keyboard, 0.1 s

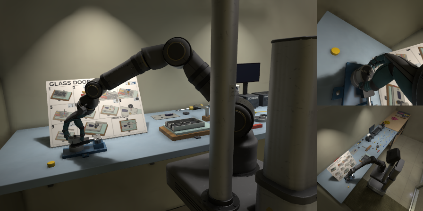R -329 276 766, 0 100 -1, -95 0 30, 46, tips 13 9 104, 20 68 105, 5 67 105. Base. Camera 339, -1 21 98, 100 4 0

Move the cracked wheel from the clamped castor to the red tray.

> r5 x15
